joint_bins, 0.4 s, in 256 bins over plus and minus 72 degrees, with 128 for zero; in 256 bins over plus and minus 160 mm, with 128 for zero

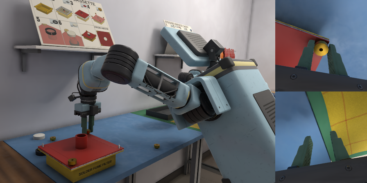R joints 132 51 -87 130 -80 94 -96, 397 -199 91, 0 -1 -100, -9 -100 1, 35. L joints 1 123 22 101 115 -71 31, 491 437 90, 0 1 -100, 14 -99 -1, 26. Torso joints 304. Base. Camera -293 997 410, 66 -74 -15, -74 -67 4

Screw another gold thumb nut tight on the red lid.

128 128 128 128 128 128 128 82 125 124 134 128 124 124 85 53 128 128 128 128
